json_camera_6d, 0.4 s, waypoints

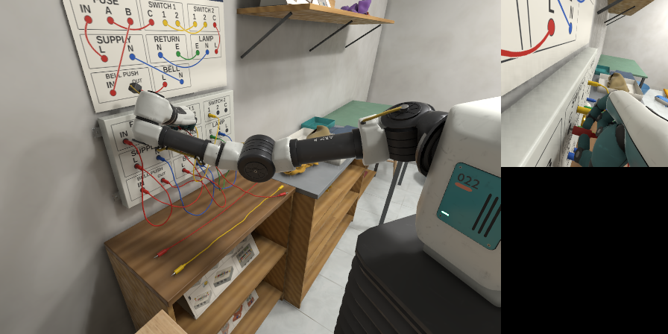R -247 -130 864, -25 49 84, 64 -56 52, 0, tips 17 36 106, 19 57 107, 6 45 63, -10 43 56, -22 42 51. Base. Camera 1404, 0 -88 -47
{"arm": {"position": [-0.247, -0.130, 0.864], "rotation": [-0.723, -0.669, 0.172, 0.644, -0.563, 0.518], "gripper": 0.000, "thumb": [0.017, 0.036, 0.106], "index": [0.019, 0.057, 0.107], "middle": [0.006, 0.045, 0.063], "ring": [-0.010, 0.043, 0.056], "little": [-0.022, 0.042, 0.051]}, "base": [0.000, 0.000, 0.000]}

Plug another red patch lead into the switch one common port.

{"arm": {"position": [-0.253, -0.132, 0.869], "rotation": [-0.724, -0.668, 0.171, 0.643, -0.564, 0.519], "gripper": 0.000, "thumb": [0.020, 0.054, 0.095], "index": [0.022, 0.040, 0.097], "middle": [0.006, 0.045, 0.062], "ring": [-0.010, 0.043, 0.056], "little": [-0.022, 0.042, 0.051]}, "base": [0.000, 0.000, 0.000]}
